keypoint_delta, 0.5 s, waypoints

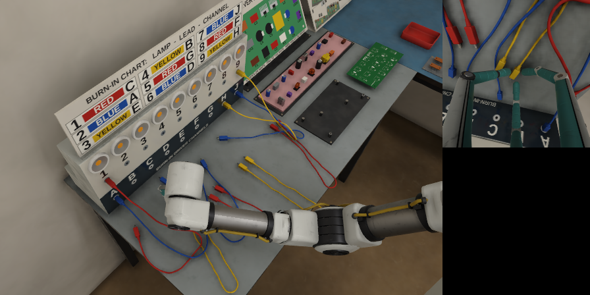R -120 938 457, -16 95 27, -86 0 -50, 25, tips 0 -19 199, 16 10 200, -16 10 200. Base. Camera 957, 1 82 58, 100 -1 0

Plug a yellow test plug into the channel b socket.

R499508499502500501502500502t500500500i501500501m500500500 B500500500
